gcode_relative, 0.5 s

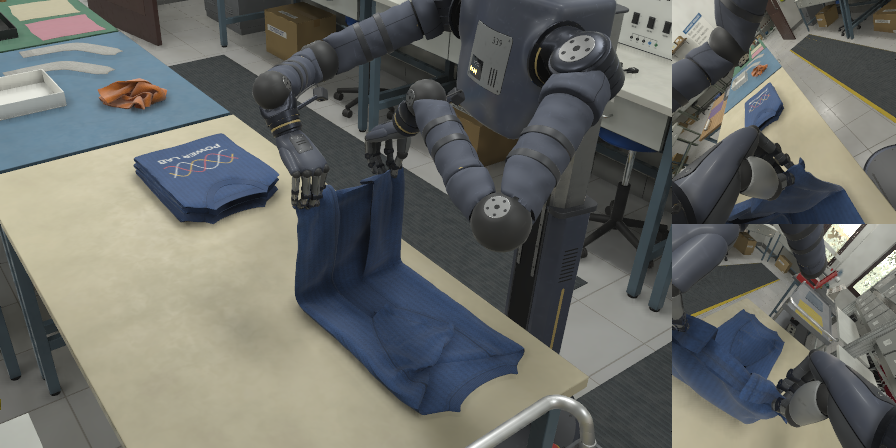R 506 28 1053, 0 0 -100, -26 96 0, 2, tips 15 34 125, 22 52 126, 2 50 127, -13 48 122, -28 49 109. L 310 -26 1053, 0 0 -100, -26 96 0, 0, tips 14 -37 125, 22 -53 126, 1 -51 125, -13 -47 122, -27 -49 109. Base. Camera 927 1193 1783, -32 -78 -54, -93 37 0

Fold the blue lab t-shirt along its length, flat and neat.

T1 G91 G1 X-9.5 Y37.3 Z38.0 A0.0 B0.0 C0.0 S0.0
T2 G91 G1 X-10.0 Y35.9 Z38.3
